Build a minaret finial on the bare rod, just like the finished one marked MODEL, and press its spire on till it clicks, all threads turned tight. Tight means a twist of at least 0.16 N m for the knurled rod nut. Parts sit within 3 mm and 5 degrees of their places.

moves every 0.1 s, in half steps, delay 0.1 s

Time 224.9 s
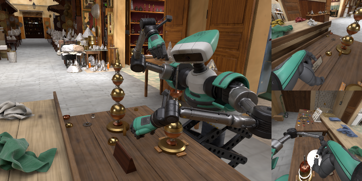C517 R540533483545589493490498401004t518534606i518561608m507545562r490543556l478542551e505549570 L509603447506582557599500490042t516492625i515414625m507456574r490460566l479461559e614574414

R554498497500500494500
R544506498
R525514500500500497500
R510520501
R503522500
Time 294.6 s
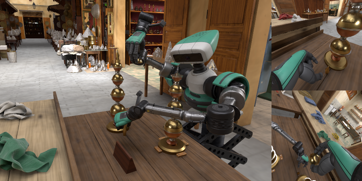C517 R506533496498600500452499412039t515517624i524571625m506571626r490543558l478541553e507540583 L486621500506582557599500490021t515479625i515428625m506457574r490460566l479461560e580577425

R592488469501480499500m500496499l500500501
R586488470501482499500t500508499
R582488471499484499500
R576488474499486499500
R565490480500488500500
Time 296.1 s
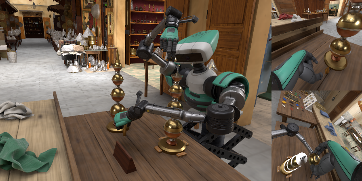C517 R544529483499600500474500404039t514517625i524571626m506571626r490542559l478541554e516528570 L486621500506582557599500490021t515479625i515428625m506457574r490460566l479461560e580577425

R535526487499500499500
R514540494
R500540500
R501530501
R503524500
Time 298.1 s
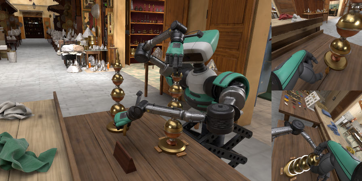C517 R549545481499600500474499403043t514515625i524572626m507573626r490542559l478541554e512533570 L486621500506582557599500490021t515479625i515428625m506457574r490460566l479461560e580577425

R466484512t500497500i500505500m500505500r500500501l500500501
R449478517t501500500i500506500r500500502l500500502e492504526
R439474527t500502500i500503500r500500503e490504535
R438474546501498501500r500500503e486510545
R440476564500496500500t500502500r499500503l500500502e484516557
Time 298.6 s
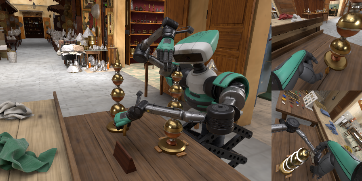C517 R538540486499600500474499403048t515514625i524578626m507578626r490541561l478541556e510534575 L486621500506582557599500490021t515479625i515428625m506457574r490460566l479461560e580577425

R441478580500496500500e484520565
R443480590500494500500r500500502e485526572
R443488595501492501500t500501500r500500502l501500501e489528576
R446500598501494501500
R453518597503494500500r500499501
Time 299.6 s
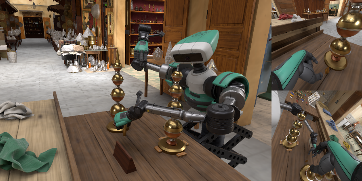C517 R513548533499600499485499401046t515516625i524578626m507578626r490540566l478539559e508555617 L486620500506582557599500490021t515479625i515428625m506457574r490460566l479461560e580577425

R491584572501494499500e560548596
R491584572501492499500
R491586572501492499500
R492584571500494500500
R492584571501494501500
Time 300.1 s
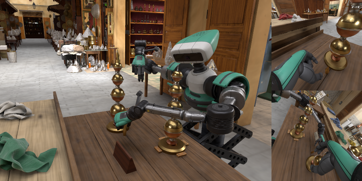C517 R510571553500600500492500400046t515516625i524578626m507578626r490540566l479539560e527567644 L486621500506582557599500490021t515479625i515428625m506457574r490460566l479461560e580577425

R492584574501494501500e615484557
R491584572500494500500
R491584572500494500500
R491586572501492499500
R491584572500492500500
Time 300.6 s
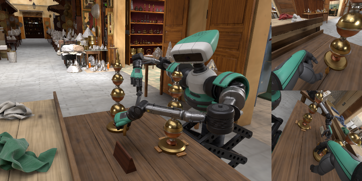C517 R508595572500600500498500400046t515516625i524578626m507578626r490540566l479539559e556563658 L486621500506582557599500490021t515479625i515428625m506457574r490460566l479461560e580577425

R491584572501494501500
R491584572501494501500
R491586572501492501500
R491584572501492501500
R492580568500494500500
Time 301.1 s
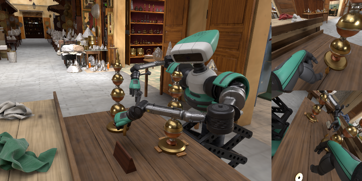C517 R505620593500600500505500400046t515516625i524578626m507578626r490540566l479539560e571560660 L486621500506582557599500490021t515479625i515428625m506457574r490460566l479461560e580577425

R494574564500494500500
R495558551
R496540533503498500500
R497518517
R500504506501498501500
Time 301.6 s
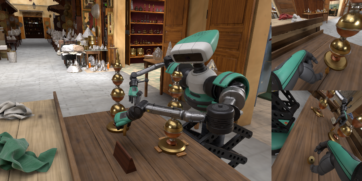C517 R503634604500600500508500400046t515516625i524578626m507578626r490540566l479539560e570560660 L486621500506582557599500490021t515479625i515428625m506457574r490460566l479461560e580577425

hold
hold
hold
Rt500497500i499504500m499495498
Rt500488501i496513501m498480487
Rt500479500i495521500m499472471
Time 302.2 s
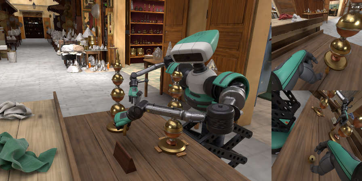C517 R503634605500600500509500400047t515515625i524580626m506574624r490540566l479539560e570560660 L486621500506582557599500490021t515479625i515428625m506457574r490460566l479461560e580577425

Rt500477499i493519499m501473458
Rt500483497i494515497m502487465
Rm501495480
Rm500499492
hold
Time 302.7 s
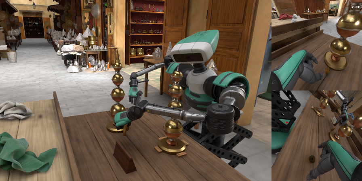C517 R503634605500600500509500400070t515489623i515604624m506544576r490540566l479539560e570560660 L486621500506582557599500490021t515479625i515428625m506457574r490460566l479461560e580577425

Rt500506501i500497501
R500500500t500511501i500492501
Rt500514501i500488501
Rt500513495i500490500
Rt500513488i500494498
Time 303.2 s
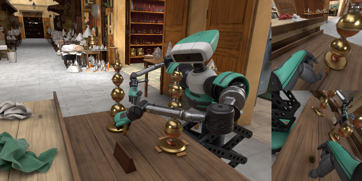C517 R503634604500600500509500400052t515501624i515593627m506543575r490540566l479539560e570560660 L486621500506582557599500490021t515479625i515428625m506457574r490460566l479461560e580577425

Rt501512484i500493490
R500502500t502509487i501489482
R500510500t501505493i501490484
R501520501t500503497i500497492
R501530501499500499500t500502499i500497498e493510501
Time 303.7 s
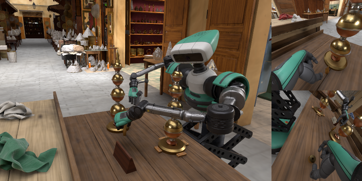C517 R503636605500600500509500400028t516517607i516578608m506543575r490540566l479539560e569560660 L486621500506582557599500490021t515479625i515428625m506457574r490460566l479461560e580577425

R501538499t500505499i500497500m500500499r500500499e490512502
R501534499t500501500i500499499m500501500r501500500
R501526501t500502500i500497499r500500499
R500512500t500498501i500499500r500500501
hold
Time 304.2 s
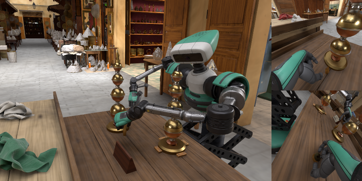C517 R503644605501600499509499400024t516520606i516575607m506544574r490540566l479539560e567562660 L486621500506582557599500490021t515479625i515428625m506457574r490460566l479461560e580577425

hold
Rt500502500i500497500
R500500500500502500500t501505500i501495500
Ri501495500
Ri500495500
Ri500495500
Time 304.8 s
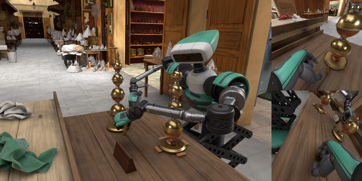C517 R503644604500600499508499400018t517523607i517569608m506544575r490540566l479539560e567562660 L486621500506582557599500490021t515479625i515428625m506457574r490460566l479461560e580577425

Rt500502500i500495500
Rt500503500i500497500
Rt500501500i500499500
Rt500501499i501497499m500500499r500500499
Rt500503498i501495498m500500497r500500497l500500498
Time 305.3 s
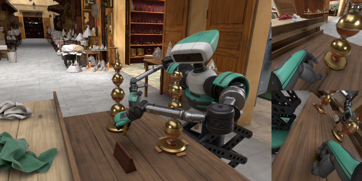C517 R503644604500600499508499400015t517525607i517566608m506544574r490540566l479539560e567562660 L486621500506582557599500490021t515479625i515428625m506457574r490460566l479461560e580577425

Rt500505498i501493497l501500497
Rt500505498i501494497m500500497r500500497
R500494500t500506498i501493497m500500497r500500497l501500497
R501480499m500500497r500500497
R501460496m500500497r500500497l500500498
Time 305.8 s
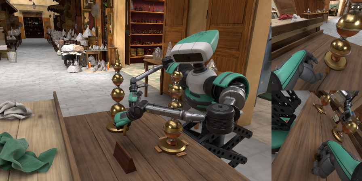C517 R503643604501600499508499400013t517526607i518565608m506544570r490540562l480539556e567562660 L486621500506582557599500490021t515479625i515428625m506457574r490460566l479461560e580577425

R504434484500498500500t501506497m500500497r500500497l500500498
R507416467500496500500
R511414446500492500500m500500497r500501497l500501498
R514416432500488500500
R515418425500486500500m500500497
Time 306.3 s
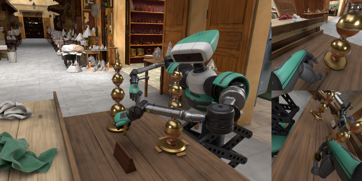C517 R505624596500600500513500401013t517526607i517565608m506544565r491540558l479539553e570560660 L486621500506582557599500490021t515479625i515428625m506457574r490460566l479461560e580577425

R513418424499486499500
R515420425499486499500m500501498r499501499l500501499
R515420425500486500500
R515418425500486500500
R515418425499484499500r500502499l500501499
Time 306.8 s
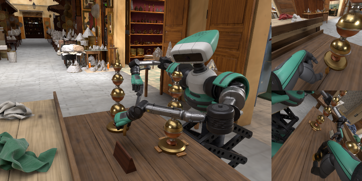C517 R509600574499600500527501404014t517526607i517565608m506545562r490542557l478541551e554563658 L486621500506582557599500490021t515479625i515428625m506457574r490460566l479461560e580577425

R512418425499484499500
R512420425500486500500
R515420425500486500500
R515418425499486499500e396504429
R515418425499486499500e404492420
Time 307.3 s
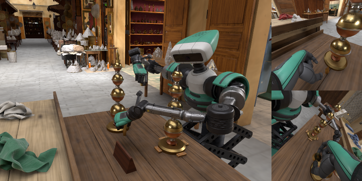C517 R513578554500600500540500408014t517526607i517565608m506545562r490543556l478542551e527568644 L486621500506582557599500490021t515479625i515428625m506457574r490460566l479461560e580577425

R515418425500486500500e413482412
R515420425500486500500
R513418424499486501500
R516420423499486501500
R516420423500486500500
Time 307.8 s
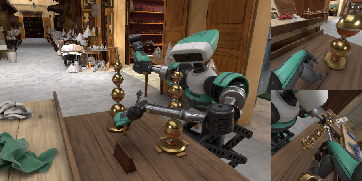C517 R517556533499600500551501414014t517526607i517565608m506545562r490543556l478542551e507560617 L486621500506582557599500490021t515479625i515428625m506457574r490460566l479461560e580577425

R520424422500484500500e476444401
R523428419500484500500
R530434415499486501500
R536444412497486500500
R544456409497486500500
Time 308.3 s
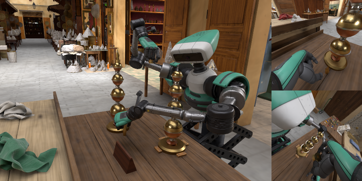C517 R523539513499600501562501421014t517526607i517565608m506545562r490543556l478542551e504548595 L486621500506582557599500490021t515479625i515428625m506457574r490460566l479461560e580577425

R549466408499486501500e523454408
R554476408499486501500
R560484410499486501500
R560492413500486500500
R557496419499488499500e539480426
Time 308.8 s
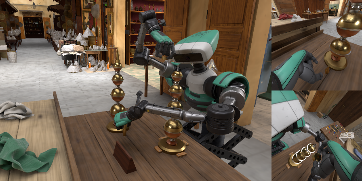C517 R537532489498600501572502430014t517526607i517565608m506545562r490543556l478542551e510538569 L486621500506582557599500490021t515479625i515428625m506457574r490460566l479461560e580577425

R545498437497492500500e532486447
R531498460497494500500e524488464
R515498481
hold
hold
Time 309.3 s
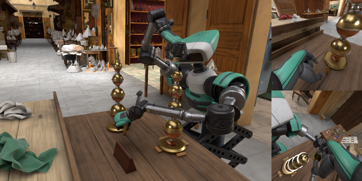C517 R546532477499600501576501435014t517526607i517565608m506545562r490543556l478542551e518534555 L486621500506582557599500490021t515479625i515428625m506457574r490460566l479461560e580577425

hold
R511500514499500501500
R521502527500498503500
R520506528
R513510518
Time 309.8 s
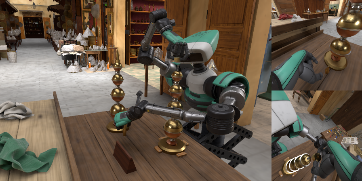C517 R548533480498600500577502436014t517526607i517565608m506545562r490543556l478542551e516534558 L486621500506582557599500490021t515479625i515428625m506457574r490460566l479461560e580577425

R509514508
R503514503
R501514501
R501516501
R500516500
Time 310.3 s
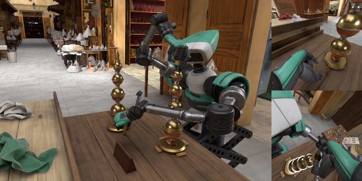C517 R550537482498600500577502436014t517526607i517565608m506545562r490543556l478542551e514537560 L486621500506582557599500490021t515479625i515428625m506457574r490460566l479461560e580577425

R500514500
R500514500
R500514500
R500514500
R501514501
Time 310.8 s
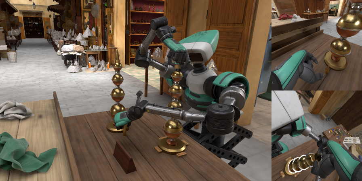C517 R549541482498600500577502436014t517526607i517565608m506545562r490543556l478542551e512540561 L486621500506582557599500490021t515479625i515428625m506457574r490460566l479461560e580577425

R501508501
hold
hold
R501502501500510500500
R500502503501524499500e495492526
R500502503500556500500
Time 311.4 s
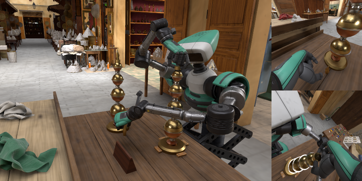C517 R549543482498600500573502432014t517527606i517566608m506545562r490543556l478542551e511540563 L486621500506582557599500490021t515479625i515428625m506457574r490460566l479461560e580577425

R500502503500588500500
R501502504500602500500e515444568
R501502504500606500500
R501502504500606500500
R501502504500606500500e541446504
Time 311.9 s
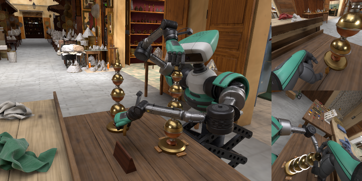C517 R549543482499600501509501400013t516527606i517566607m506545562r490543556l478542551e514529576 L486621500506582557599500490021t515479625i515428625m506457574r490460566l479461560e580577425

R501502504501606501500e534468466
R501502501501606501500e539470449
R501502501500606503500
R503502503500604503500
R503502500501590501500
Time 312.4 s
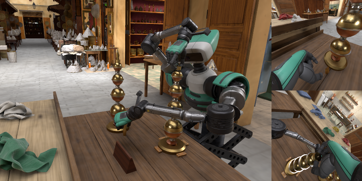C517 R549543483500600501423500436013t517527606i517566607m506545562r490543556l478542551e525518569 L486620500506582557599500490021t515479625i515428625m506457574r490460566l479461560e580577425

R503502500501570501500
R501502501501540501500
hold
hold
R500502500499496501500t501503499i501494499
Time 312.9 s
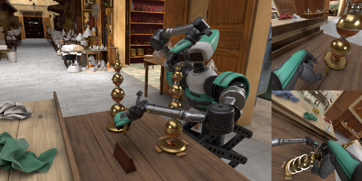C517 R549543483499600501401499483013t517527606i517566607m506545562r490543556l478542551e535513561 L486621500506582557599500490021t515479625i515428625m506457574r490460566l479461560e580577425

R501502499499484501500t500501500i500498500e494500511
R501504499500450500500t500499500i500501500
R499504499500414500500
R499502499500396500500t499497500i500501499e424544549
R500500500500394500500t499497500i500502499
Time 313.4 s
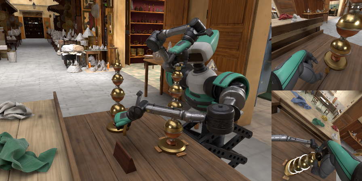C517 R549543483499600500413499451015t517526606i517568608m506545562r490543556l478542551e528516566 L486621500506582557599500490021t515479625i515428625m506457574r490460566l479461560e580577425

R500498500500394500500
R499498499499394499500i500501500e438574515
R499498499499394499500m500499503r500498502l500499502
R499498499499394499500m500498507r500499504l500499503
R500500497499394499500m500498507r500497504l501498506
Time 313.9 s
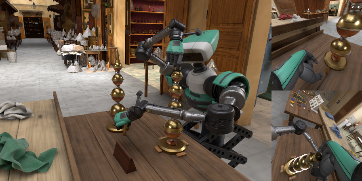C517 R549543482498600501502501400019t516523606i517570607m506544564r490542557l478541552e510537570 L486621500506582557599500490021t515479625i515428625m506457574r490460566l479461560e580577425

R500500497499394499500m500500506r500499506e488558449
R501500499499394499500m500500505l500500503
R501500499500398500500t501500500r500500504l500500502e518514442
R501500499500412500500l500500502e524488456
R503498500500432500500m500500501r500500502e525480466
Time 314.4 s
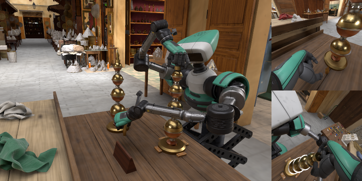C517 R549543482499600500583501444018t517523606i517570607m506543573r490540564l478540558e512544556 L486621500506582557599500490021t515479625i515428625m506457574r490460566l479461560e580577425

R503498500500462500500
R501500501500486500500r500500501l501500501
R499502501
hold
hold
